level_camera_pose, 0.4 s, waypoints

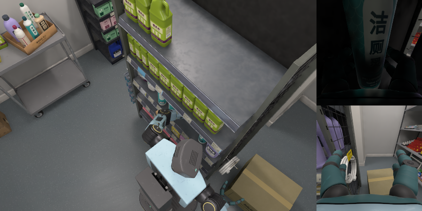R 423 1550 219, 77 0 64, 64 0 -77, 112, tips 19 -67 131, 19 67 130, -19 67 130, -19 -67 131. L 461 1555 829, 97 0 24, 24 0 -97, 55, tips 18 36 131, 19 -35 131, -19 -35 131, -19 36 131. Base. Camera 1655, -3 88 48, 100 3 0
R606887305577500564564500423112t500500500i500500500m500500500r500500500 L615889457597500524524500403055t500500500i500500500m500500500r500500500 B500500500

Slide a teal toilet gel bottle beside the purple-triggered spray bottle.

Rt500499500 L601888454596500528528500404040t500476494i500532490m500532490r500464489
